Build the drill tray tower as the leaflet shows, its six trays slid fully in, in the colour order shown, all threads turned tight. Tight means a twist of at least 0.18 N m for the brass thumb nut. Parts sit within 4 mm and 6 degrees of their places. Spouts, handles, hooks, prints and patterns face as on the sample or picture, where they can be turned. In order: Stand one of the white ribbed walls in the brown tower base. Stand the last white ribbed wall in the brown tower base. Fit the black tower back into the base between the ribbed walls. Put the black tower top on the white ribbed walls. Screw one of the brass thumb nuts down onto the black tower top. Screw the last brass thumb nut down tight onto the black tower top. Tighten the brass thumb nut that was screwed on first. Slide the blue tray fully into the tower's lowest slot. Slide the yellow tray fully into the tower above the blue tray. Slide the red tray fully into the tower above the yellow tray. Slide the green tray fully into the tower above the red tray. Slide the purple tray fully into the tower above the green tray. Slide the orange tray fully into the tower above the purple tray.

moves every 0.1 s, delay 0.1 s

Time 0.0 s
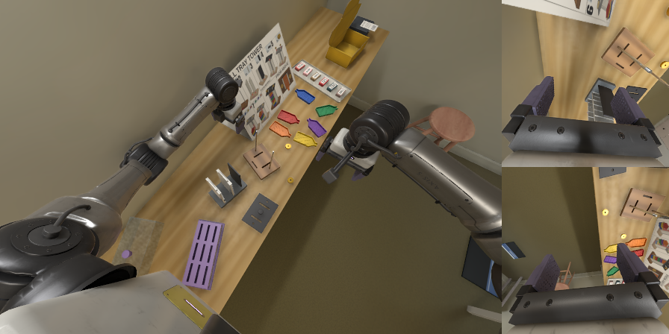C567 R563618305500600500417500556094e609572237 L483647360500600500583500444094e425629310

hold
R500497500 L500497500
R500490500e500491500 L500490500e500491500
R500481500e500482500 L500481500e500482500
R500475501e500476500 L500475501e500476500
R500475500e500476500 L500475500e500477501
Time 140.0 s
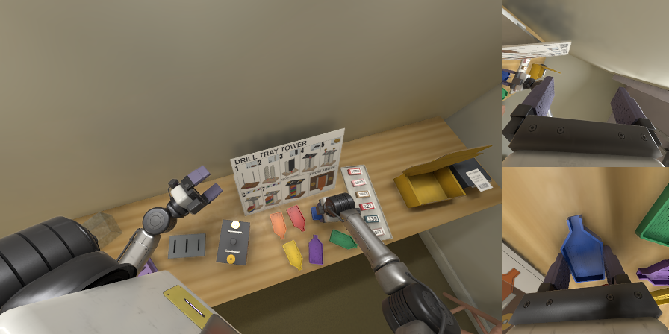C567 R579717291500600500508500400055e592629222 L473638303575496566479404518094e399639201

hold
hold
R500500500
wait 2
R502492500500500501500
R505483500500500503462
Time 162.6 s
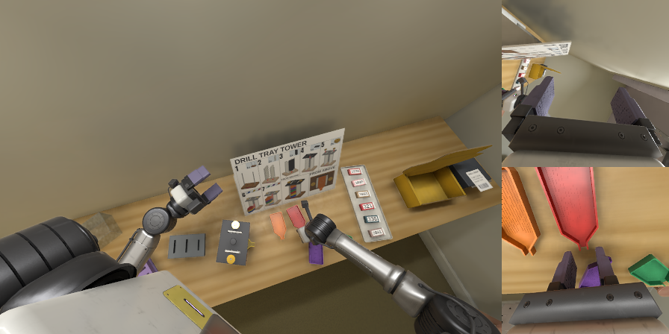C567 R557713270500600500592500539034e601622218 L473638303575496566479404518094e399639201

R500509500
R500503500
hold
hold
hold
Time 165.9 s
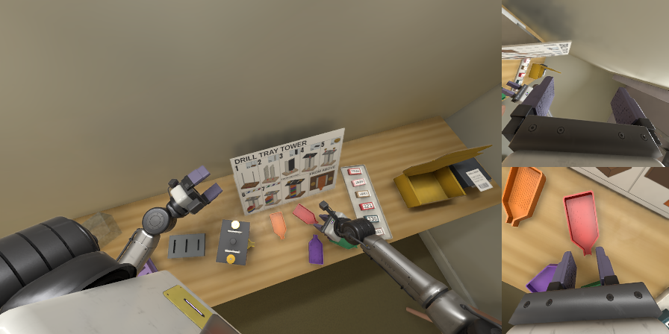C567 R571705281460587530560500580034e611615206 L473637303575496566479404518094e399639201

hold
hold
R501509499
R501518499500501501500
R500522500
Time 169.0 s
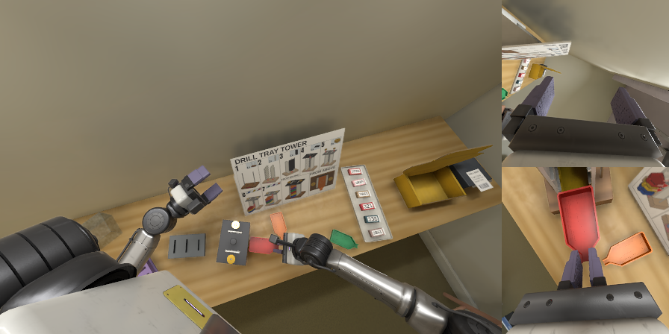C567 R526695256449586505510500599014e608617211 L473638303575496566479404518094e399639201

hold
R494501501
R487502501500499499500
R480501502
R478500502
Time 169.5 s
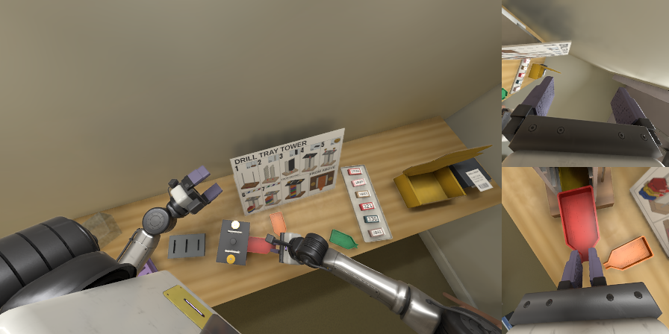C567 R521696257449586505509500600014e605620213 L473638303575496566479404518094e399639201

R474500503
R470501503
R469501504
R472501503
R479500502
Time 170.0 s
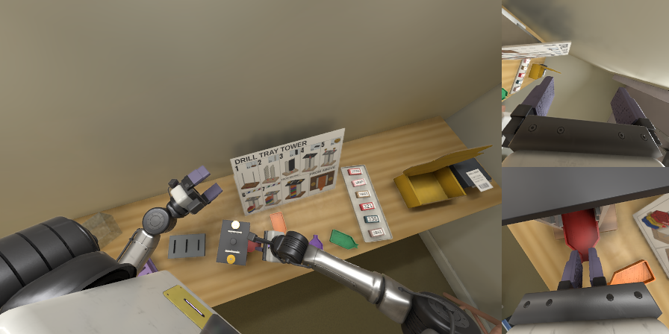C567 R506696258449586505509500600014e596627218 L473638303575496566479404518094e399639201

R486500501500500500516
R493500500
hold
hold
hold
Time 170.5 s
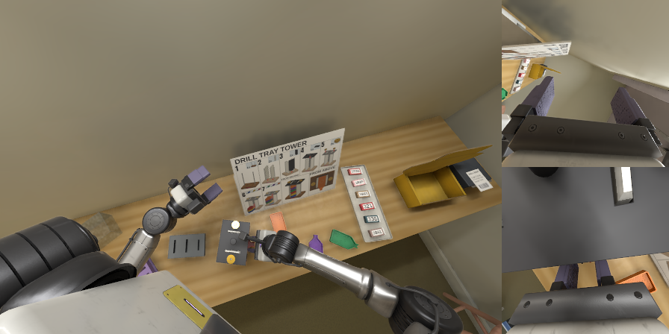C567 R503696258449586505509500600030e594629220 L473638303575496566479404518094e399639201

hold
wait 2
R511499499
R524498498500500500504e516487492
R536498497500501500500e523481488
R542499497500502500500
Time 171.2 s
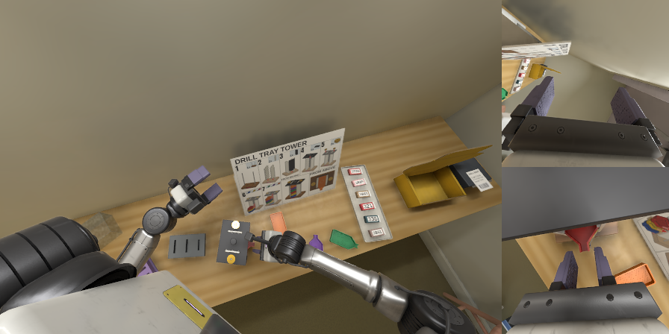C567 R511695258449586505510500600032e599625217 L473638303575496566479404518094e399639201

R548502498500503499500
R552504499500504498500
R553506500500505497500
R554506500499505497500
R554506500499505498500e517480484
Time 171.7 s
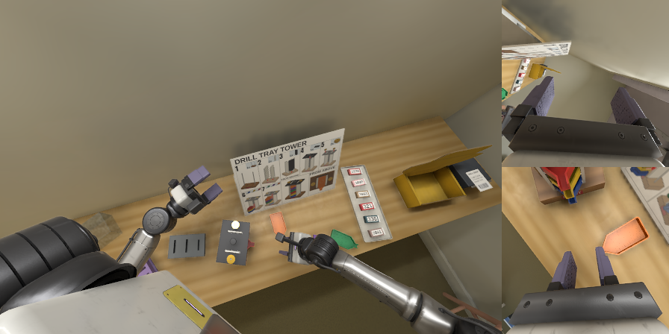C567 R537698257453588508517500599034e611615206 L473638303575496566479404518094e399639201

R554506500499505498500
R554506500500505497500
R553506499500505497500
R554506500499505497500
R554505500499505498500
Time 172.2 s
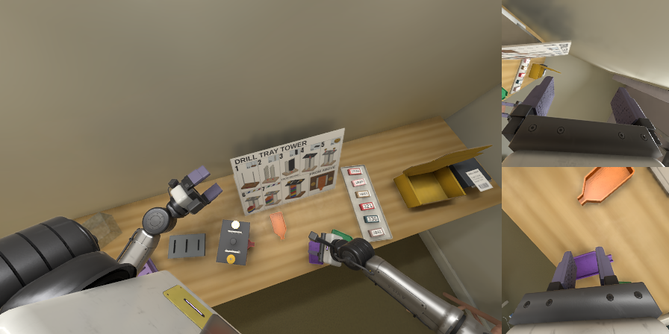C567 R565701257457590511526500597034e617607198 L473638303575496566479404518094e399639201

R554505500499505498500
R554506499499505497500
R553506500499505497500
R553506500499505497500
R552506500499505498500
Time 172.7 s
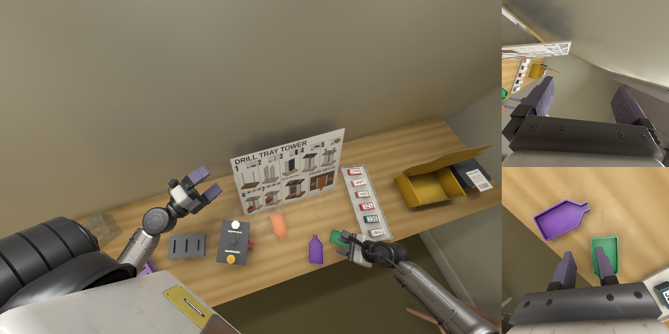C567 R593703258462592514535500594034e619605192 L473638303575496566479404518094e399639201

R549506499499504498500
R539504500500503498500
R527503500500503498500
R514502500
hold
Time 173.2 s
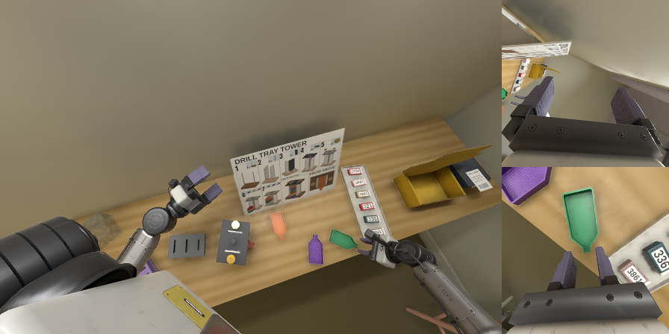C567 R611705257465593515540500592034e618607192 L473638303575496566479404518094e399639201

hold
hold
hold
R499509500e498503506
R499518500
R498522500
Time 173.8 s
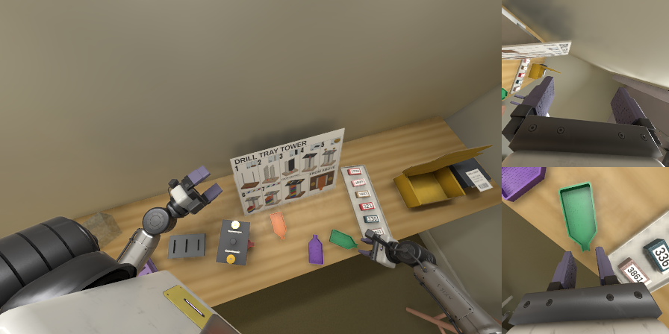C567 R611709258466593515540500592034e617608194 L473638303575496566479404518094e399639201

R499520500500500500466
R500513500
hold
R500501500
R500501500
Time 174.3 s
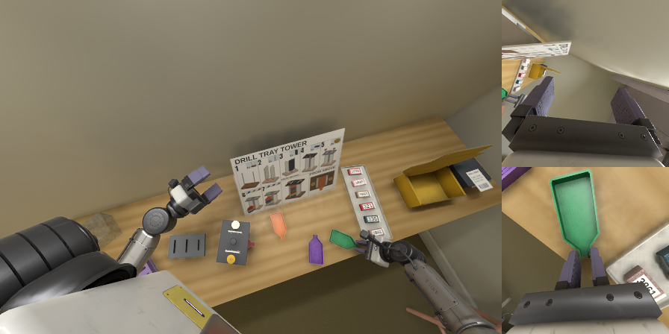C567 R611715258466593515540500592015e615612196 L473638303575496566479404518094e399639201

hold
hold
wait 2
R498489499
R493478499500499500500
R478475500500497500500
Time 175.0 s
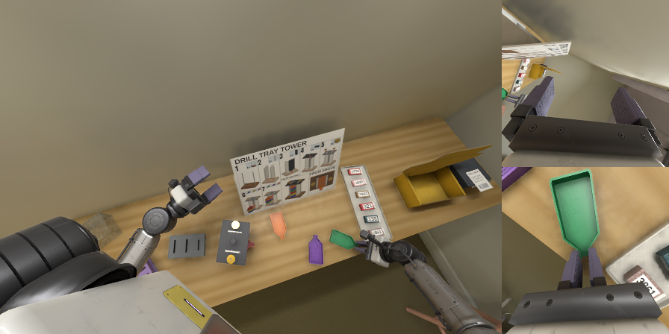C567 R610712257466593515540500592014e617609194 L473638303575496566479404518094e399639201

R460480500500495500500
R447484499500494500500
R445485498500494501500
R446486499500494501500
R446487499500493501500e500496512
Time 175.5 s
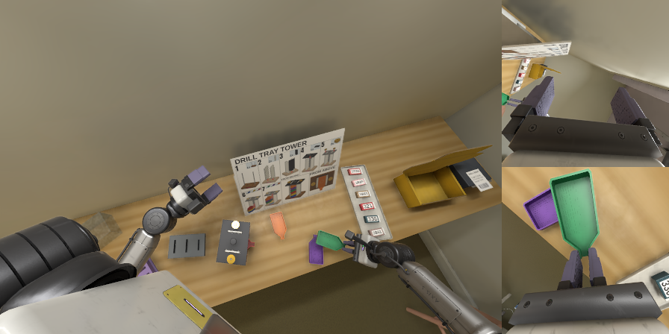C567 R588702257465593512531500595014e619604193 L473638303575496566479404518094e399639201

R445486499500493500500
R445486499500493500500
R445486499499494500500
R445487499499494501500
R446487499500494501500
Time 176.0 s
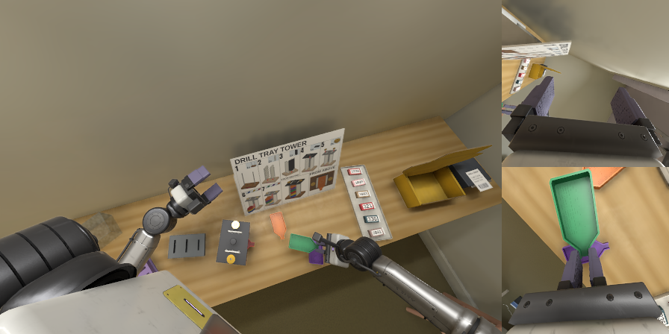C567 R559695256464593507520500598014e617605202 L473638303575496566479404518094e399639201

R446487499500494501500
R448488500500495500500e487513524
R452492500500495500500e485514525
R461497501e485514520
R472501502e487513514
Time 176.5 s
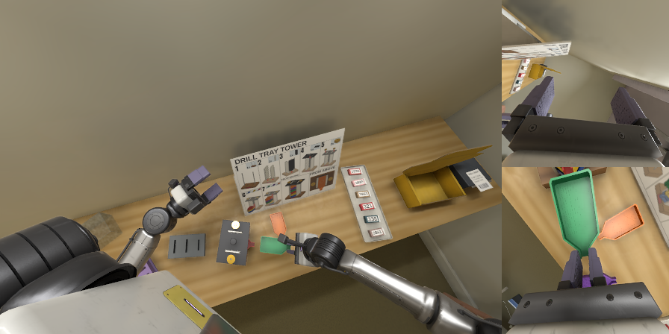C567 R533690256463593504510500599014e610612213 L473638303575496566479404518094e399639201

R485501502e493507508
R495501500
hold
hold
R494501500
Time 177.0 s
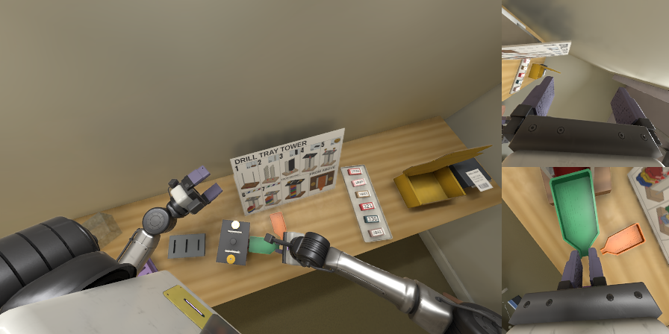C567 R527690256463593504510500599014e608614215 L473638303575496566479404518094e399639201

R487501501
R481501502
R478501503
R474501503
R469500503
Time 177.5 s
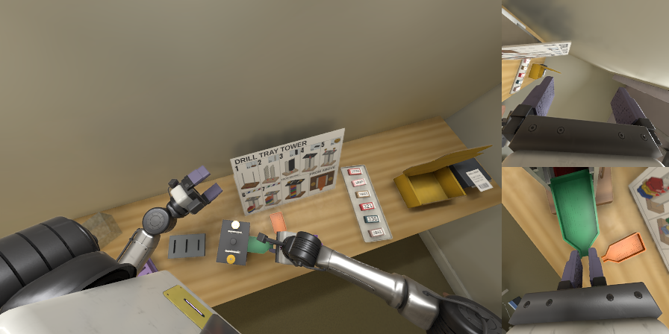C567 R519690257463593503510500599014e603619219 L473638303575496566479404518094e399639201

R469500503
R472500503
R480500502
R486501502500500499516
hold
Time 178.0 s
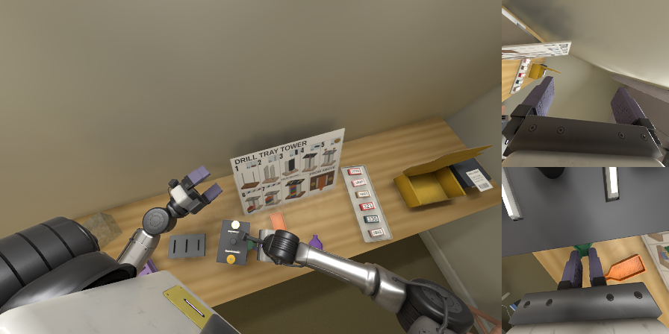C567 R506691258463593504510500599014e594625225 L473638303575496566479404518094e399639201

R498500500
hold
hold
hold
hold
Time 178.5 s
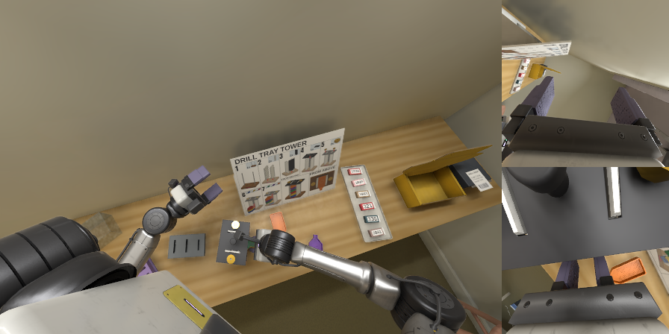C567 R505691258464593504510500599030e594625225 L473638303575496566479404518094e399639201

R500500500
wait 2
R510499499e508493497
R522498498500499500504e517487493
R535499498500495500500e523480491
R540501500500489499500e523476494
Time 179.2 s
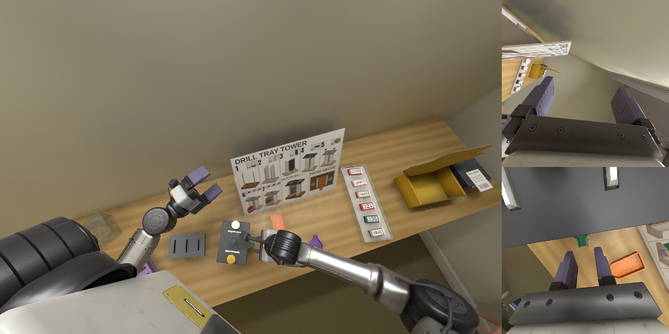C567 R513690257463593503507500600033e599621223 L473638303575496566479404518094e399640201

R544506504500478497500e518470506
R545512508500468495500
R545514511501462495500
R545514511502461495500
R545514511503461495500
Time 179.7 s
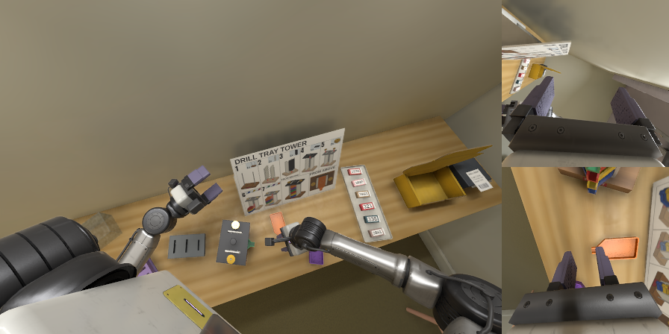C567 R536696262474596487455500589034e605607229 L473638303575496566479404518094e399639201

R545514511503460495500
R545514512504460496500
R546514512505460496500
R544514512505462497500e501500498
R539513512504465498500e501503496
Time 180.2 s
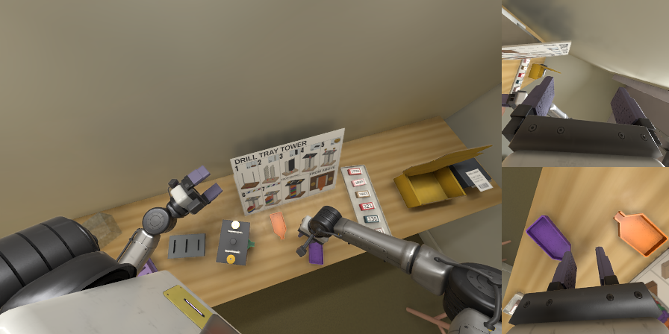C567 R559703268492598482408500539034e605602233 L473638303575496566479404518094e399639201

R531510508503472499500
R522507506503480499500
R512503503502490499500
hold
R500500500
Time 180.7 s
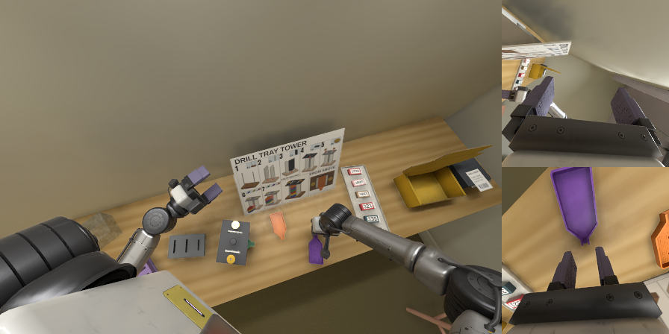C567 R569706271499599484400500509034e605603232 L473638303575496566479404518094e399639201

R499500500500500500500
R499502500
R499510500
R499518500
R498521500
R499519500500500500466
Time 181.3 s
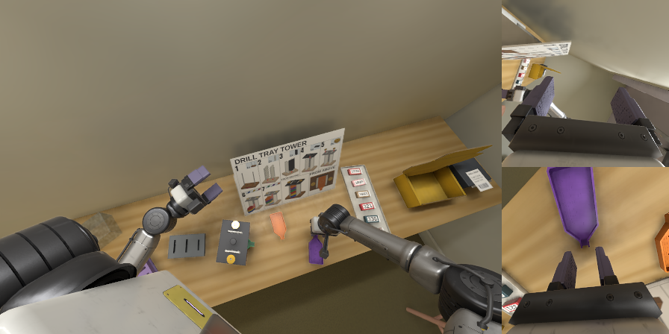C567 R569711271499599484400500509034e602607233 L473638303575496566479404518094e399639201

R500513500
R500506500
hold
hold
hold
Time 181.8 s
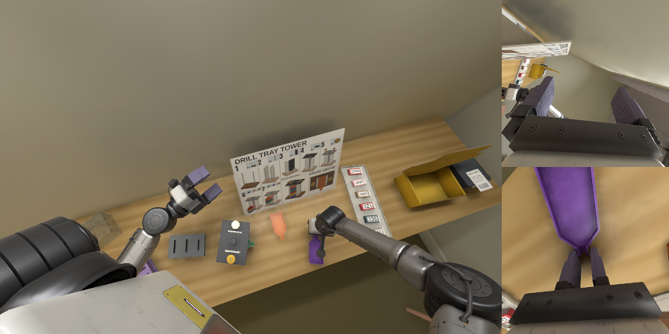C567 R569716271499599484400500509015e601609233 L473638303575496566479404518094e399639201

R500500500
hold
hold
R496490498500506500500
R490479495500513500500
R482472491500525500500
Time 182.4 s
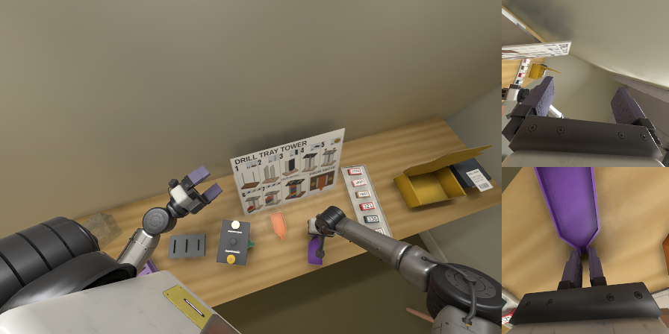C567 R567712270497599485402500518014e603607232 L473638303575496566479404518094e399639201

R475471488500535500500
R471471485500541501500
R470472485500543501500
R470474485499543500500
R469475486499543500500
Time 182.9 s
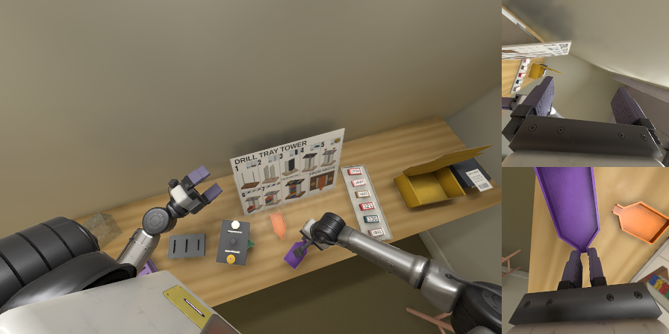C567 R553697263488599490436500577014e609605224 L473638303575496566479404518094e399639201

R470474486500543500500
R470475486500543500500e503509484
R469479487500540500500
R467485490500534501500
R469493495500521501500
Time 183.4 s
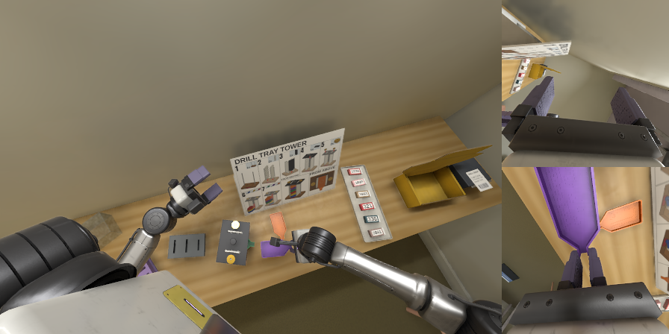C567 R536685256484599501502500600014e609611216 L473638303575496566479404518094e399639201

R474499500500509500500
R485501502
hold
R500501500
hold
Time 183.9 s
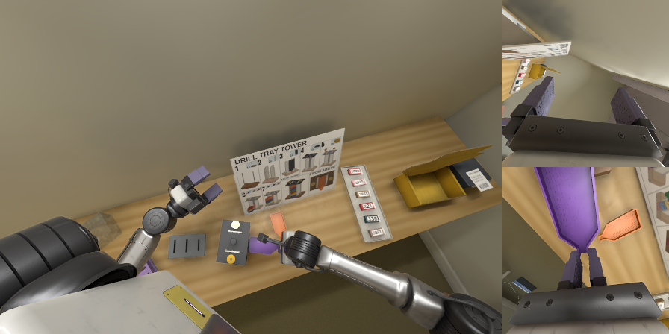C567 R529685256485599502510500599014e606615219 L473638303575496566479404518094e399639201

R499500500
R494500500
R487501501499500500500
R481502502
R478501503
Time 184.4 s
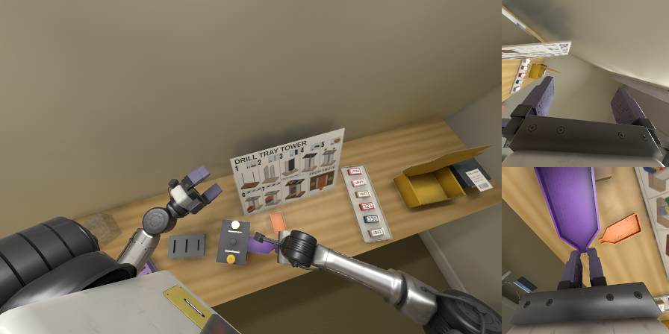C567 R525686256485599501510501599014e603618222 L473638303575496566479404518094e399639201

R474500503
R469500503
R469500503
R472501503
R479501502
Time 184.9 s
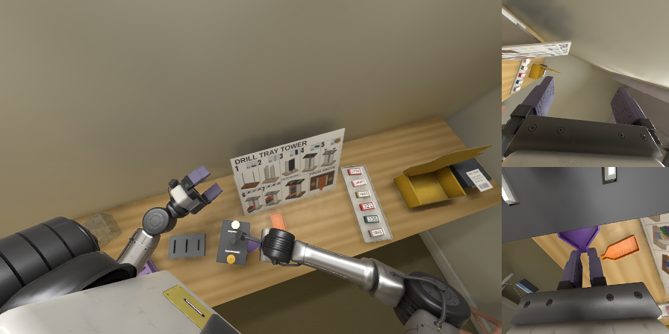C567 R510686258485599501510501599014e592624229 L473638303575496566479404518094e399639201

R486501501500500500516
R493500500
R498500500
hold
hold
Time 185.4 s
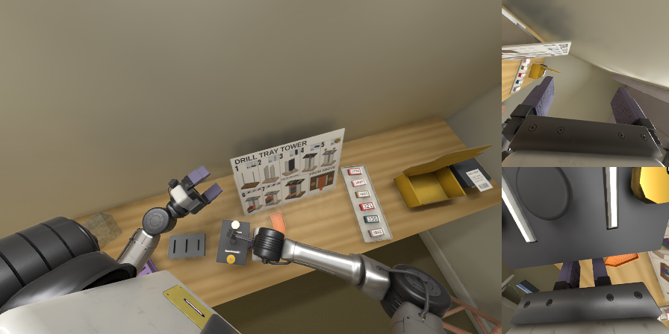C567 R506686258485599501510501599030e589625231 L473638303575496566479404518094e399639201

hold
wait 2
R512499499e510493497
R525498498500499500504e520487491
R534500498500491499500e524481491
R532503498500481498500
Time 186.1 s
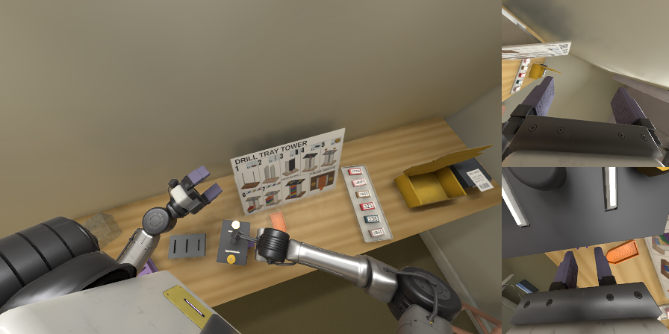C567 R513686257485599501509501600030e596621228 L473637303575496566479404518094e399639201

R524508501501470498500
R517511502501462497500
R514514503501458497500
R513515504501457497500
R513516504502457497500
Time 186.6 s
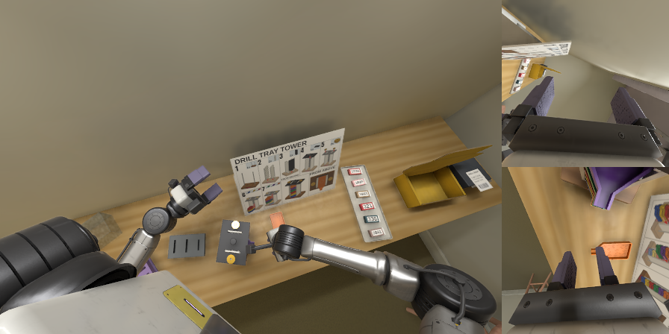C567 R524691258491599495450500587034e598611235 L473638303575496566479404518094e399639201

R513517504503457497500
R513518504503457498500
R513519504503457498500e495496509
R513519504503457499500e498506497
R512519503503458499500e501513489
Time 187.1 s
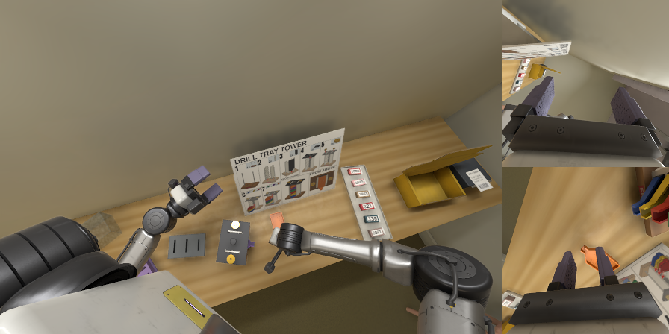C567 R531700261499600496404500527034e595609240 L473638303575496566479404518094e399639201

R511517503503463500500e501511490
R508514504503470500500e501508493
R505507502502483500500e501504496
R502502500500494500500e501502498
R500500500
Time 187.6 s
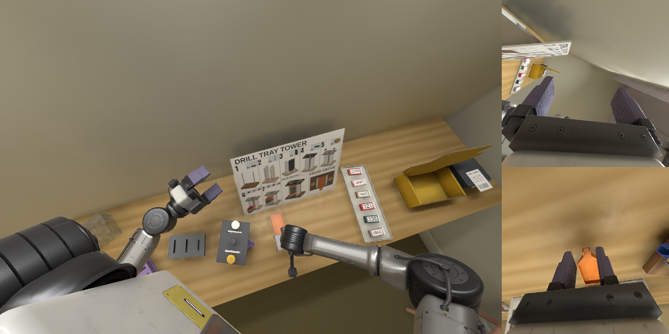C567 R535707262500600500403500477034e596612237 L473638303575496566479404518094e399640201

R500500501500500500500
R499502500
R499509500
R499518500
R499522499
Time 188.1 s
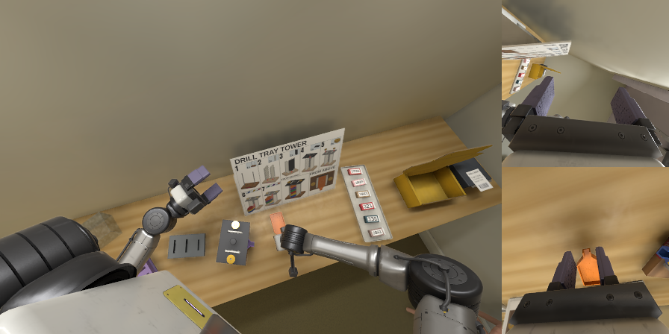C567 R535709262500600500403500476034e594614237 L473637303575496566479404518094e399639201

R500520500500500500466
R500513500
hold
R500501500
hold
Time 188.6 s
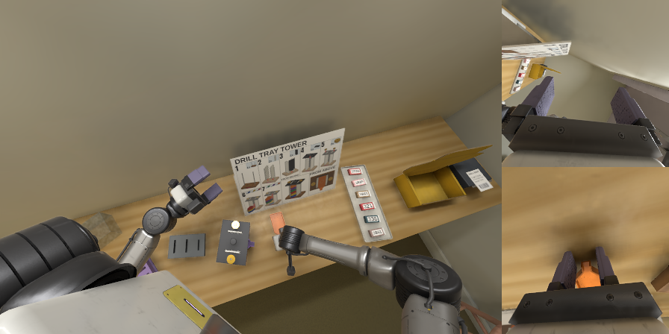C567 R535716262500600500403500476030e592618236 L473637303575496566479404518094e399639201

hold
hold
hold
hold
R501490499500497500500
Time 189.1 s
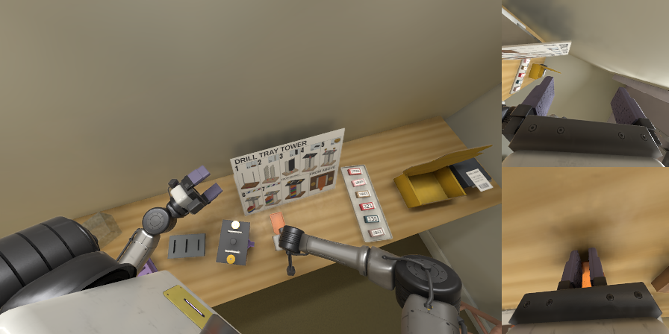C567 R535716262500600500403500476014e592618236 L473637303575496566479404518094e399639201

R501479498500493500500
R502467497500485500500e515483497
R501460496500478500500e516478499
R501454494500471500500
R501452495500467500500
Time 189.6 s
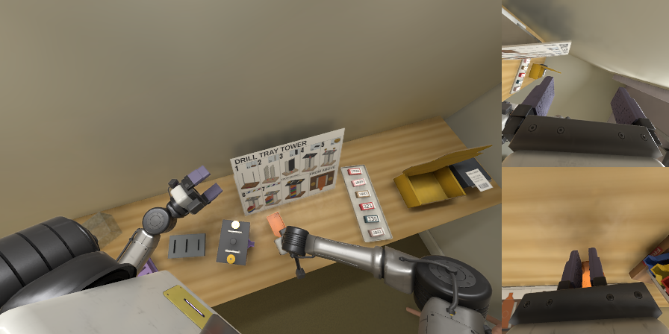C567 R535700260500600500415500448014e599607238 L473638303575496566479404518094e399639201

R502453494500465500500
R502458493500464500500
R502468493499463500500
R501479493499464500500
R496490494500467500500e490476518
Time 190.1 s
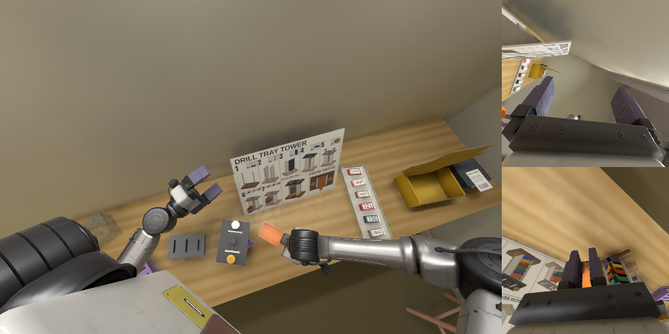C567 R536680257500600500464500407014e601586246 L473638303575496566479404518094e399639201

R489497496500472500500e481484523
R483501499500483500500
R482502501500493500500
R488502500
hold
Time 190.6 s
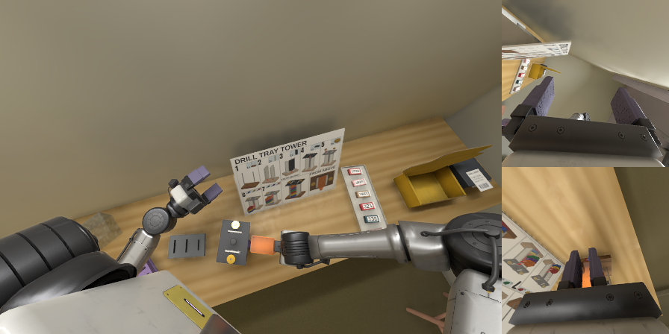C567 R529680256500600500491500400014e593583254 L473637303575496566479404518094e399639201

hold
hold
R493501502
R486501503
R481501503
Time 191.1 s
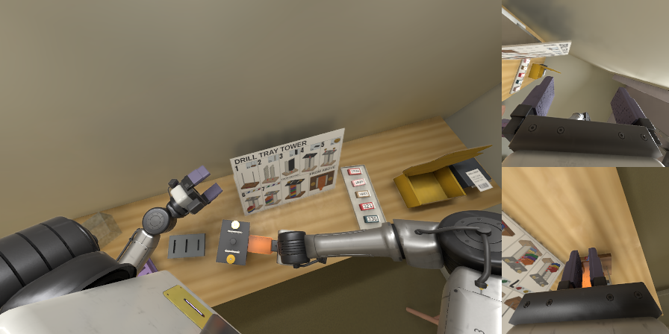C567 R526680256500600500490500400014e591584255 L473638303575496566479404518094e399639201

R479501502500501499500
R474501503
R469500504
R469500504
R472500503
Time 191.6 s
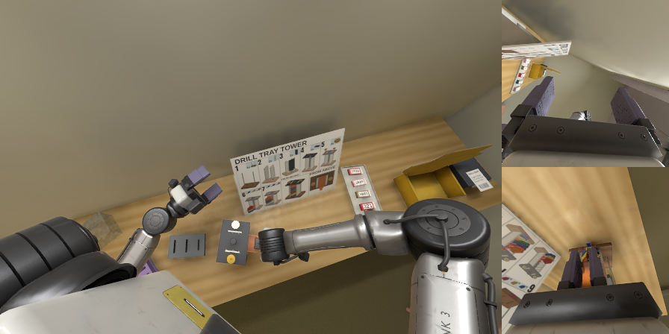C567 R513681258501600500489500401014e580589262 L473638303575496566479404518094e399639201

R479500502
R486501501500500501515
R493501501
hold
hold
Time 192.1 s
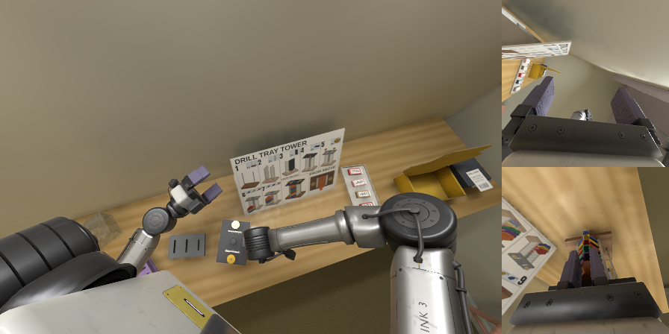C567 R506681258500600500489500401026e575591264 L473638303575496566479404518094e399639201

hold
hold
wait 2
R510499499
R521497498500500499540
R529490497500500499540
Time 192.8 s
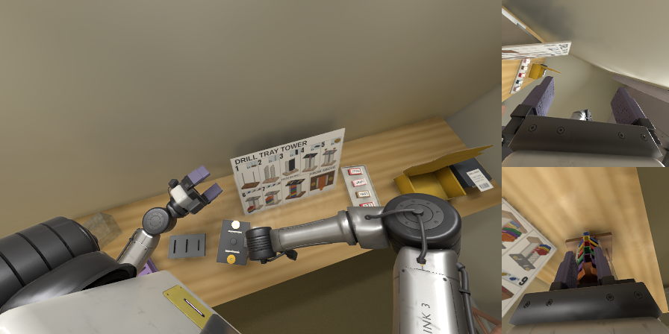C567 R510680258500600500489500401029e578590262 L473638303575496566479404518094e399639201

R529482497499500500540
R519469498499500500540
R508458499500500500540
R500453500500500500540
R500456500500500500540
